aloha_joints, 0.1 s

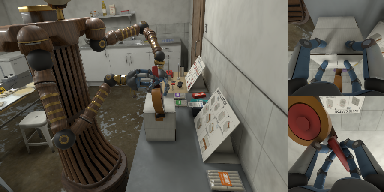R joints 44 31 -96 137 -33 -67 6, 640 51 1167, 96 29 1, -21 67 71, 12, tips 0 -18 176, 30 -2 178, 27 14 170, -6 -1 170. L joints 71 100 -113 125 101 -37 -75, 571 239 976, 17 -49 -85, 48 80 -37, 91, tips 0 55 179, 55 0 179, 0 -56 179, -55 1 179. Torso joints 353. Base. Camera 1046 -855 1544, -44 79 -43, 89 45 -7
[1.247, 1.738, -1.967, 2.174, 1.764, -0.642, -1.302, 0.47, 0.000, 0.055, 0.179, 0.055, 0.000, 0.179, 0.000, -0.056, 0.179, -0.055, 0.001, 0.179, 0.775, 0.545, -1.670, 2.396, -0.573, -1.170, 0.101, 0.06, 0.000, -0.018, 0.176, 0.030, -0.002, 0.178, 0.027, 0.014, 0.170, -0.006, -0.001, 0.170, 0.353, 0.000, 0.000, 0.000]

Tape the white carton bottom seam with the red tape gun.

[1.223, 1.744, -1.982, 2.169, 1.744, -0.645, -1.274, 0.39, 0.000, 0.054, 0.178, 0.043, -0.004, 0.176, 0.006, -0.050, 0.178, -0.045, 0.003, 0.178, 0.740, 0.514, -1.629, 2.402, -0.548, -1.158, 0.150, 0.00, 0.000, 0.004, 0.161, -0.015, 0.000, 0.150, 0.000, -0.014, 0.151, 0.014, 0.000, 0.154, 0.352, 0.000, 0.000, 0.000]
